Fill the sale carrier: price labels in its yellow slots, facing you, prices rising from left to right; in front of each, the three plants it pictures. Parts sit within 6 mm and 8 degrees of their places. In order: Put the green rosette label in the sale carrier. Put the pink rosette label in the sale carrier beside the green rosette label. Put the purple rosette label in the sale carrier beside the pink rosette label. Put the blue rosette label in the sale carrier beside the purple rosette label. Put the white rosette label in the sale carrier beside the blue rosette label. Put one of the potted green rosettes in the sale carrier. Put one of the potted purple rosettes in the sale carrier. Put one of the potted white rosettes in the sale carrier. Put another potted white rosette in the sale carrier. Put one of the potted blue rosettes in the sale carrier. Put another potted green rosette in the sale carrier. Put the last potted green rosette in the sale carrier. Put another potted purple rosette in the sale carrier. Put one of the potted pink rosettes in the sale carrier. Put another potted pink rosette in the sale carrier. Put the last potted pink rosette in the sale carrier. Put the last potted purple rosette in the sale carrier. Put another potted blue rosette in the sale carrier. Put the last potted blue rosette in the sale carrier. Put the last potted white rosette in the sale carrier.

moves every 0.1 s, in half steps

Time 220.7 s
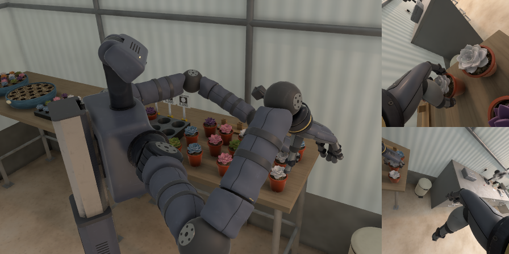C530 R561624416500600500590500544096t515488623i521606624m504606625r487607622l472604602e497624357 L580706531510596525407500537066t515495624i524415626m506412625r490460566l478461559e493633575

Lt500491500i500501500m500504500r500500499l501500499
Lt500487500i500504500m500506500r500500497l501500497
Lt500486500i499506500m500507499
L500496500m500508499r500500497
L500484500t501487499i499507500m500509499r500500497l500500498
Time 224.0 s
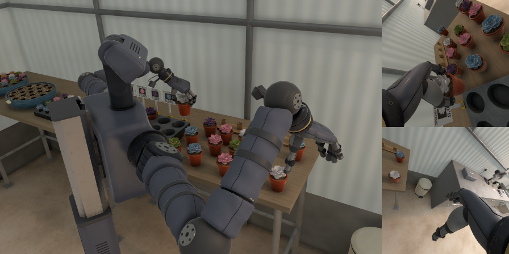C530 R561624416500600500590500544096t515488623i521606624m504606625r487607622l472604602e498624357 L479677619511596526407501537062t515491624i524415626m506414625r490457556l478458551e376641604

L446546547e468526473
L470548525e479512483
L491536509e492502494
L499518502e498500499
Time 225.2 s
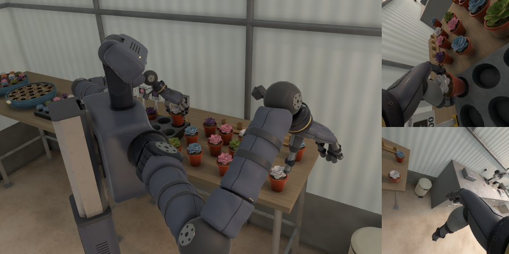C530 R561624416500600500590500544096t515488623i521606624m504606625r487607622l472604602e498624357 L471696625511596526407500537062t515491624i524416626m506414625r490457556l478458551e370644600

L500554500e505504503
L500538500
L500522500t500490500i499504500m500506500
L500508500t500497500i500501500m500502500
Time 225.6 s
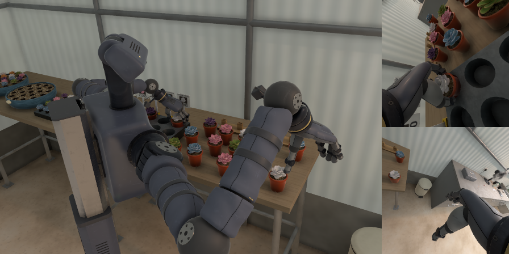C530 R561624416500600500590500544096t515488623i521606624m504606625r487607622l472604602e497623357 L471705626511596526407500537062t515491624i524415626m506414625r490457556l478458551e371644600

Lt500501500i500499500m500499500
Lt500502500i500498500m500498500
Lt500503500i500497500m500497500
Lt500504500i500496500m500496500
Lt500509500i500491500m500492500r500502503l501502502
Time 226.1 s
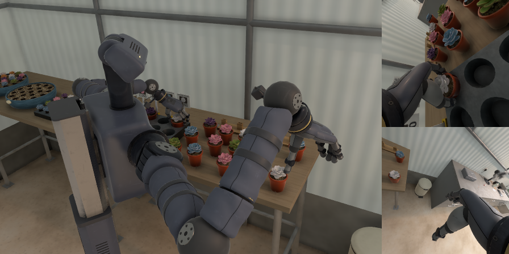C530 R561624416500600500590500544096t515488623i521606624m504606625r487607622l472604602e497623357 L471705626511596526407501537069t515495624i524412626m506410625r490457556l478458551e371644600

Lt500507500m500494500r501503504l500501503
Lr500502506l501502506
L500496500
L500484500r500500503l500500502
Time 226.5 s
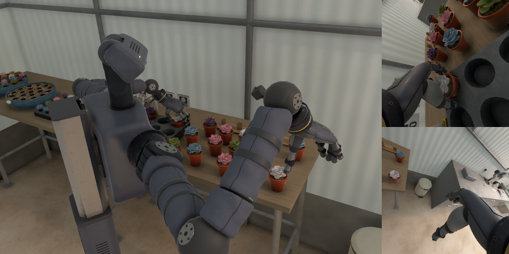C530 R561624416500600500590500544096t515488623i521606624m504606625r487607622l472604602e497623357 L471705626511596526407501537083t515502624i524405626m506405625r490460562l479461556e371644600

L501468498r500500502l500500502
L502440496r500500502
L508420488r500500502
L528428465r500500502l500500501
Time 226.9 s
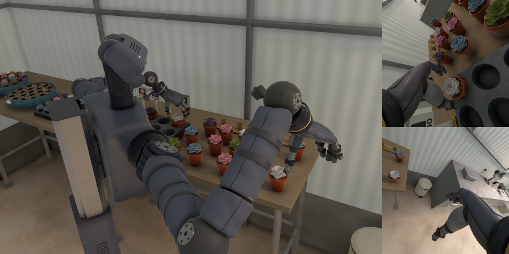C530 R561624416500600500590500544096t515488623i521606624m504606625r487607622l472604602e497623357 L472692624511596526407501537083t515502624i524405626m506405625r490460565l478461558e370644600

L551450440e532486525
L565476425l501500501e544480533
L568494420
L569500418
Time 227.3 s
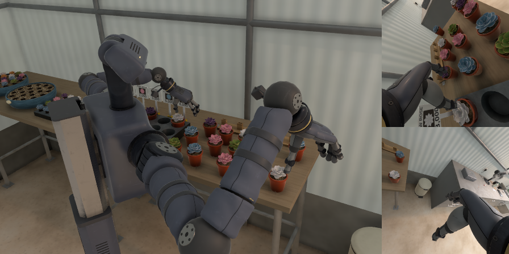C530 R561624416500600500590500544096t515488623i521606624m504606625r487607622l472604602e498624357 L485686609511596526407500537083t515502624i524404626m506405625r490460566l479461559e379639606

L569500418
L569500418
L569500418500500500500
L567500417e608456526
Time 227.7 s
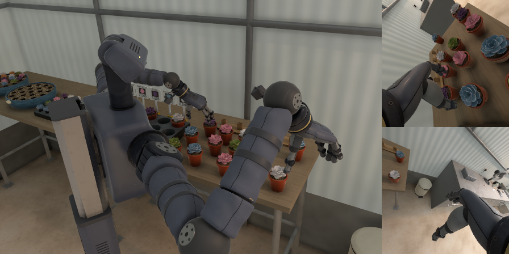C530 R561624416500600500590500544096t515488623i521606624m504606625r487607622l472604602e498624357 L500686591510596526407500538083t515502624i524404626m506405625r490460566l479461559e399631615

L568500415e616452517
L569498418
L569500418
L569500418498500499500
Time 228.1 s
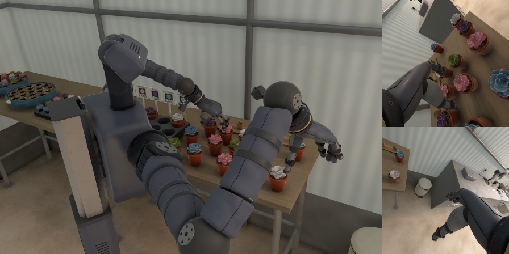C530 R561624416500600500590500544096t515488623i521606624m504606625r487607622l472604602e497624357 L516686572510596526407499538083t515502624i524404626m506405625r490460566l479461559e426622616

L569500418e621480477
L567498417e616480468
L567498417e611486461
L569500418e604494455
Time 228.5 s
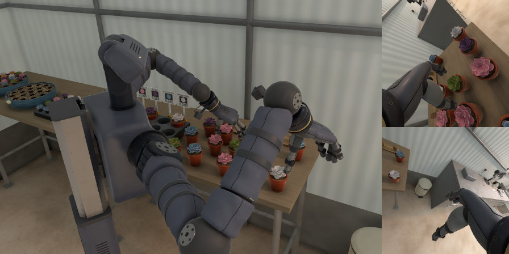C530 R561624416500600500590500544096t515488623i521606624m504606625r487607622l472604602e498624357 L531686554510596526407499538083t515502624i524404626m506405625r490460566l479461559e452618609

L568500420e600498446
L566498419e591498442
L567498417e589500432
L567500417e582504429
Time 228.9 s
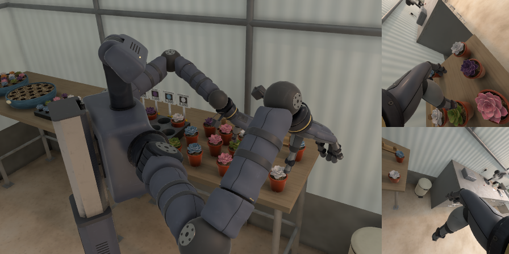C530 R561624416500600500590500544096t515488623i521606624m504606625r487607622l472604602e498624357 L546686535510596526407499537083t515502624i524404626m506405625r490460566l479461559e474617596

L569500418e574506427
L568500420e566506423
L565504421
L563514426
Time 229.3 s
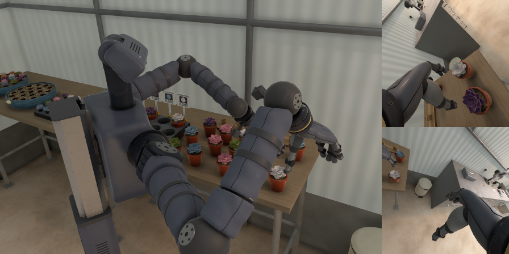C530 R561624416500600500590500544096t515488623i521606624m504606625r487607622l472604602e498624357 L562686517510596526407499538083t515502624i524404626m506405625r490460566l479461559e489619578

L555524433
L534528457
L515528483
L504518500
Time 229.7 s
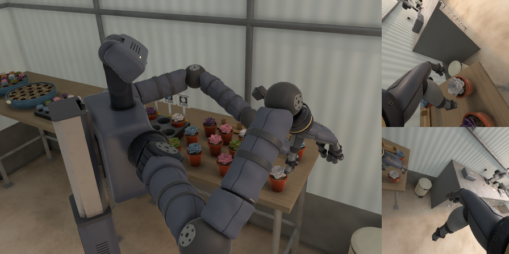C530 R561624416500600500590500544096t515488623i521606624m504606625r487607622l472604602e498624357 L570692506510596526407499537083t515502624i524404626m506405625r490460566l479461559e496625567

hold
hold
hold
L500510500e501500498
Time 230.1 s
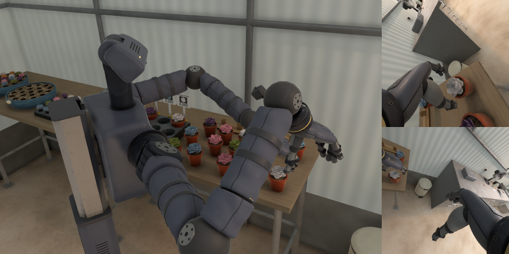C530 R561624416500600500590500544096t515488623i521606624m504606625r487607622l472604602e498624357 L570693507510596526407500538083t515502624i524404626m506405625r490460566l479461559e496626567

L499526502e501506498
L499542502
L500552500t500495500i500503500m500504500
L500546500499500502500t500494500i500504500m500505500
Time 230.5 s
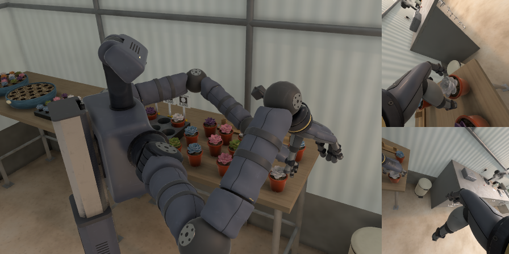C530 R561624416500600500590500544096t515488623i521606624m504606625r487607622l472604602e498624357 L570701507510596526407500538081t515501624i524405626m506405625r490460566l479461559e497630566

L500530500t500494500
L499514502t500494500i500504500m500505500
Lt500494500i500504500m500505500
Lt500494500i500504500m500505500
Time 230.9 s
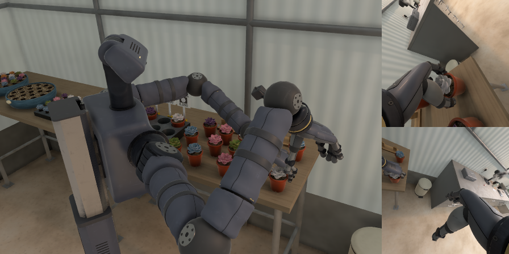C530 R561624416500600500590500544096t515488623i521606624m504606625r487607622l472604602e498624357 L570706507510596526407499538068t515494624i524410626m506412626r490460566l479461559e497633566

L500500500t499500500i500504500m500500499
L500502500i500504500
Li500504500
Lt500498500i500499500m500501500
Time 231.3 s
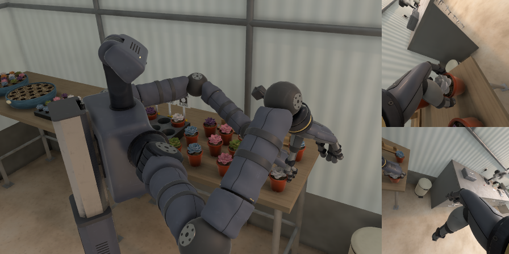C530 R561624416500600500590500544096t515488623i521606624m504606625r487607622l472604602e498624357 L570706507510596526407499538067t515494624i524414626m506411625r490460566l479461559e497633566

Lt501493500i500501500m500503500r500500499
Lt501488500i499504500m500505500r500500497l500500497
Lt501486500i499506500m500507500
L500498500r500500497
L500484500t500487499i500507499m500508499r500500497l501500498
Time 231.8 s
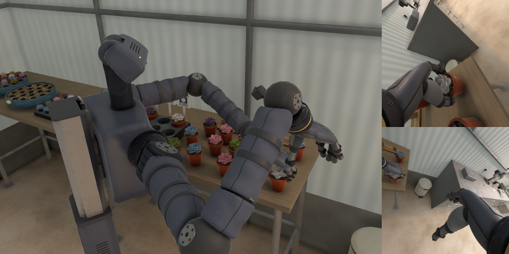C530 R561624416500600500590500544096t515488623i521606624m504606625r487607622l472604602e498624357 L570706507509596526407499538063t515491624i524414626m506412625r490460563l479461556e497633566

L500466500l501499498
L500438500i500507500m500508499r500500497l501499498e495460506
L496414503i499506500r500500497l500500498e491444509
L491402513e483440521
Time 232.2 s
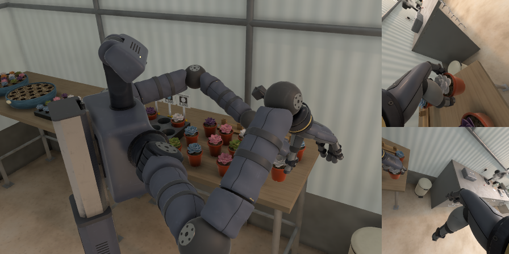C530 R561624416500600500590500544096t515488623i521606624m504606625r487607622l472604602e497623357 L570691507510596525407500538062t515492624i524415625m506413625r490460559l479460554e496625567

L483404530r500499497l500500498e474444534
L469424554e462454555
L456450576e450466571
L449474586r500499499l500499499e441480580
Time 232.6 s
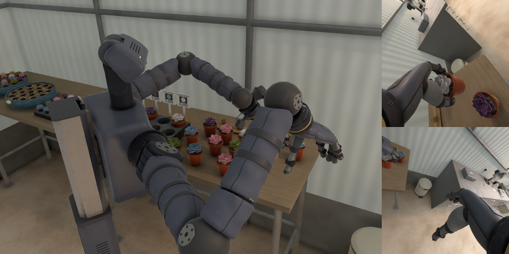C530 R561624416500600500590500544096t515488623i521606624m504606625r487607622l472604602e497623357 L562676521510596526407500538062t515492624i524415625m506413625r490459557l479460552e488615579

L445492589500500500500e437494578
L441500589e428498578
L440500586r499499499l500499499e425498572
L438498586e417500569
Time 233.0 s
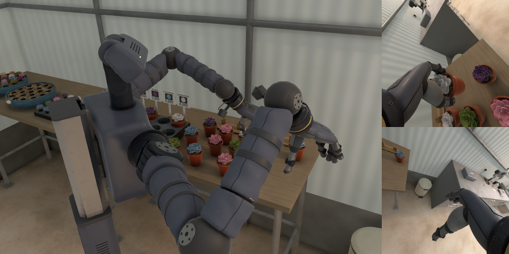C530 R561624416500600500590500544096t515488623i521606624m504606625r487607622l472604602e497624357 L549676540511596525407500538062t515492624i524415625m506413625r490458556l478458551e472614596

L435498584e414504563
L433500583e408506557
L432500580t499486499i500507500m500509499r500499500e401508552
L429500577e398512544
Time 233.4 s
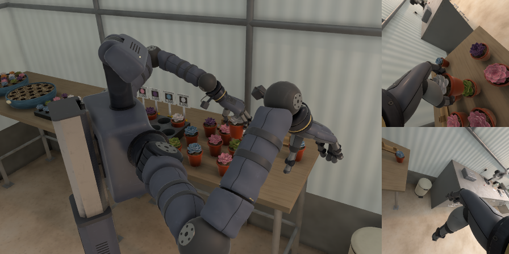C530 R561624416500600500590500544096t515488623i521606624m504606625r487607622l472604602e497624357 L534676559511596525407500538058t515489624i524417625m506415625r490458556l478458551e451615609

L426498575e393514537
L422498573e388518530
L421500571e385524522
L420500568e383528512
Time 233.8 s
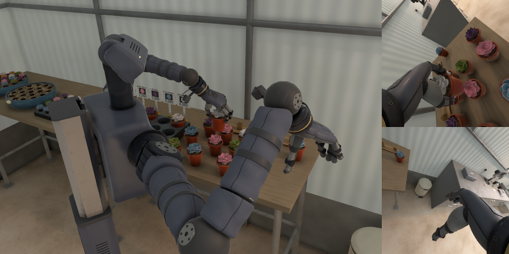C530 R561624416500600500590500544096t515488623i521606624m504606625r487607622l472604602e497624357 L517676575511596525407500538058t514489624i524417625m507415625r490457556l478458551e426620616

L419498565e381532502
L416498563t501487499i499506500e379538492
L413498560
L410500556
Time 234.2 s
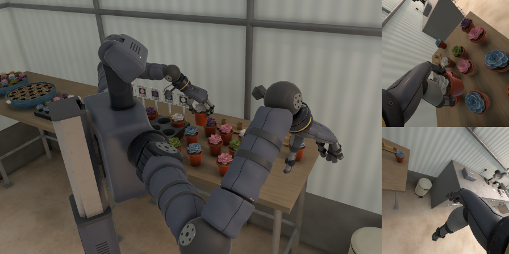C530 R561624416500600500590500544096t515488623i521606624m504606625r487607622l472604602e498624357 L498676589511596525407500538058t514489624i524417625m507415625r490457556l478458551e399629614

L408500555
L407500553
L407500548500500500500
L405502545
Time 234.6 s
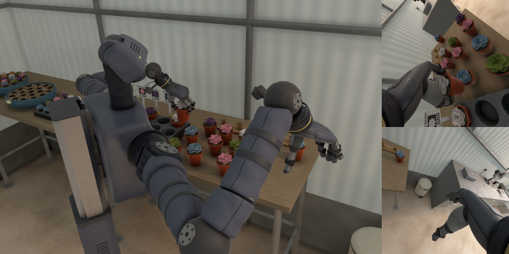C530 R561624416500600500590500544096t515488623i521606624m504606625r487607622l472604602e498624357 L477676600512596525407501538058t514489624i524417625m507415625r490457556l478458551e375641603

L405508540e423556429
L417528533
L436546527
L463548516
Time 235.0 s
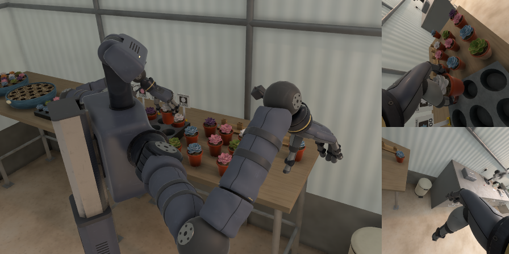C530 R561624416500600500590500544096t515488623i521606624m504606625r487607622l472604602e497623357 L460683607511596525407501538058t514489624i524417625m507415625r490457556l478458551e360651588

L488536505t502487499
L499518502
hold
hold
hold
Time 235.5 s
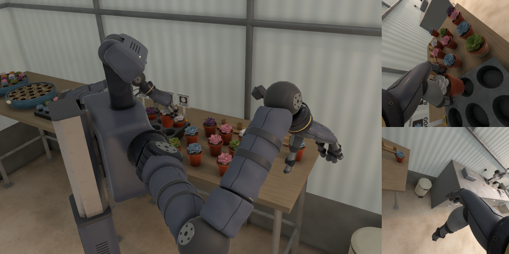C530 R561624416500600500590500544096t515488623i521606624m504606625r487607622l472604602e497623357 L460687607511596525407501538058t515489624i524417626m507415625r490457556l478458551e358651586

L501510498e501508498
L502524496
L502544496
L499562497
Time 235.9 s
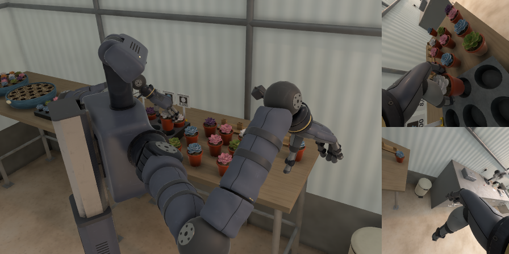C530 R561624416500600500590500544096t515488623i521606624m504606625r487607622l472604602e497623357 L460692607511596525407500538058t515489624i524417626m507415625r490457556l478458551e358652586

L498566499e497500496
L500558500e499508497
L500542500
L500524500t500490500i500505500m500506499
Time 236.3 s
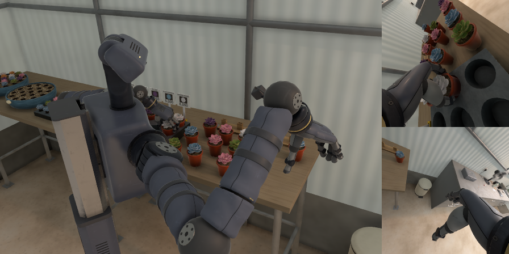C530 R561624416500600500590500544096t515488623i521606624m504606625r487607622l472604602e498624357 L460705607511596525407501538058t515489624i524417626m507415625r490457556l478458551e358653585

L498510499t500497500i500502500m500502500
L498506499t500501500i500499500m500499500
Lt500502500i500497500m500498500
Lt500503500i500496500m500496500
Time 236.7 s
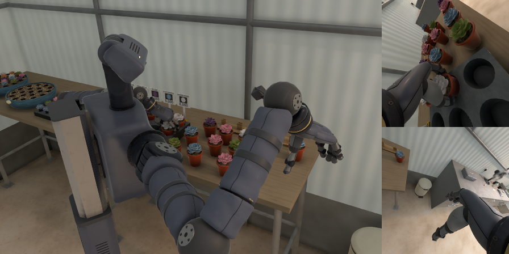C530 R561624416500600500590500544096t515488623i521606624m504606625r487607622l472604602e497624357 L460706607512596526407501538061t515491624i524416626m507414625r490457556l478458551e357652585

Lt500504500i500495500m500496500
Lt500511500i500488500m500490500r500502505l500502504
Li500488500m500493500l500501503
Li500493500r500502510l501502506
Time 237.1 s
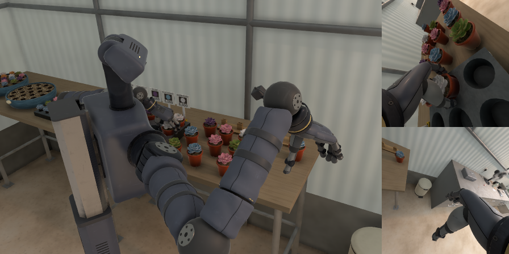C530 R561624416500600500590500544096t515488623i521606624m504606625r487607622l472604602e497624357 L460706607512596526407501538080t515500624i524405626m507405625r490459559l478459553e357652585

Lt500502500i500499500r500501509l501500503
Lr500500509l500500503
L500506500r500500507l500500502
Lr500499507
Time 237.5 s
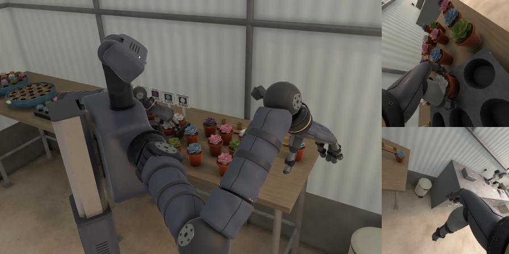C530 R561624416500600500590500544096t515488623i521606624m504606625r487607622l472604602e497624357 L460705606512596526407501538083t515502624i524404626m507404625r490461566l478460557e357653585

hold
L499506502l501501502
L499494502
L500476500
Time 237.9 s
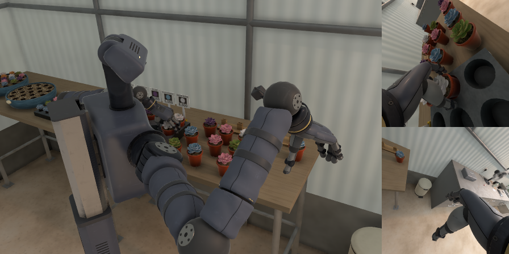C530 R561624416500600500590500544096t515488623i521606624m504606625r487607622l472604602e497624357 L460705607511596526407501538083t515502624i524404626m507404625r490460571l479461560e357652585

L503446499e503498504
L506420496r500501497e507502508
L533422487500498500500
L565438476r500501497
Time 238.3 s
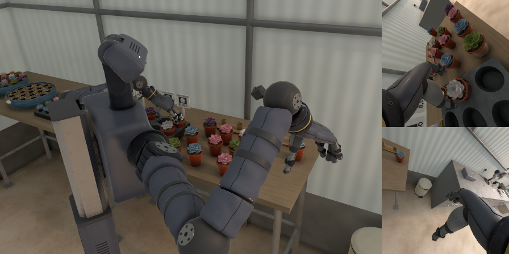C530 R561624416500600500590500544096t515488623i521606624m504606625r487607622l472604602e497623357 L463690605511596526407501537083t515502624i524404626m507404625r490460569l479461560e360651588

L586466471499498502500r500500498
L596490467500496500500r500500498
L598500463
L599500462500498500500r500499499
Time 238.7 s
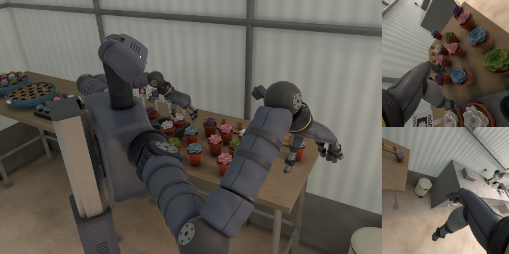C530 R561624416500600500590500544096t515488623i521606624m504606625r487607622l472604602e497623357 L484686598510596526406500535083t515502624i524404626m507404625r490461567l479461560e378640606

L599500462500496500500r500499499
L600500464
L600500464501496498500e626448530
L598500463499494497500e625450517
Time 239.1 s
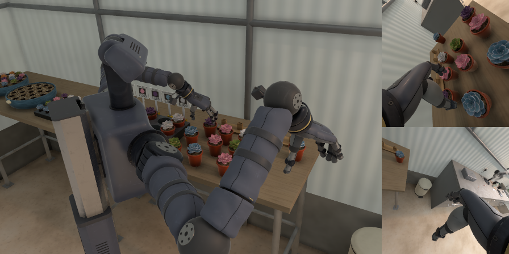C530 R561624416500600500590500544096t515488623i521606624m504606625r487607622l472604602e497623357 L506686590509596526406499533083t515502624i524404626m507404625r490460566l479461560e406627616

L598498463
L597498465500496500500
L599500466500496500500
L600500464501496498500
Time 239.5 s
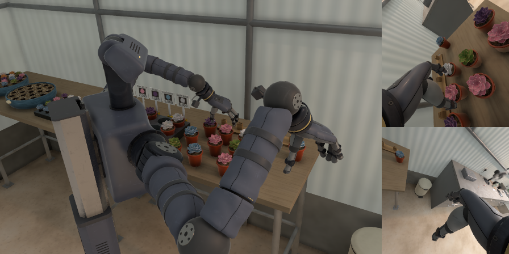C530 R561624416500600500590500544096t515488623i521606624m504606625r487607622l472604602e497623357 L528686582507596526404499530083t515502624i524404626m507404625r490460566l479461560e433620615

L598500463501496498500e608486470
L597500465500496500500e603488463
L597498465500496500500e595498460
L597498465501496498500e592500454
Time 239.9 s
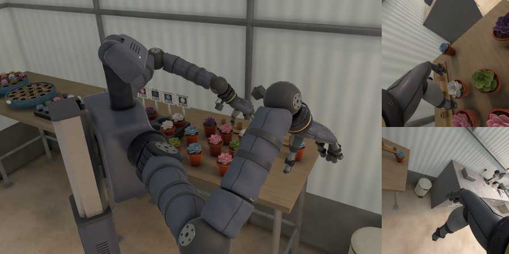C530 R561624416500600500590500544096t515488623i521606624m504606625r487607622l472604602e498624357 L550686573506596526404499527083t515502624i524404626m507404625r490460566l479461560e457618607

L597500465501496498500
L597500465500496500500
L599500466500496500500
L599498466501496498500
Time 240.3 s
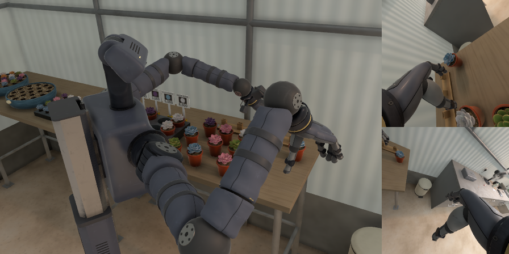C530 R561624416500600500590500544096t515488623i521606624m504606625r487607622l472604602e498624357 L572686565505596526403498523083t515502624i524404626m507404625r490460566l479461560e477620594

L599500466
L596504467501498498500e572524413
L591512469501496498500
L582522473
